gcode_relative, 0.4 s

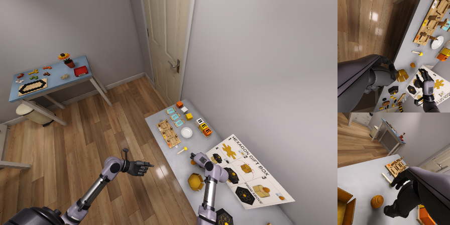R 415 -122 101, 15 3 -99, 42 90 9, 55, tips 15 12 125, 24 81 126, 5 82 125, -11 40 66, -27 38 59. L 257 150 233, 26 -97 0, 0 0 100, 0, tips 33 -78 95, 26 -110 121, 5 -40 64, -11 -37 59, -27 -36 55. Base. Camera 224 24 996, 49 18 -85, 35 -94 0

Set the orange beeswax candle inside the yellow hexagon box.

T1 G91 G1 X0.0 Y0.2 Z-11.0 A0.0 B0.0 C0.0 S55.0
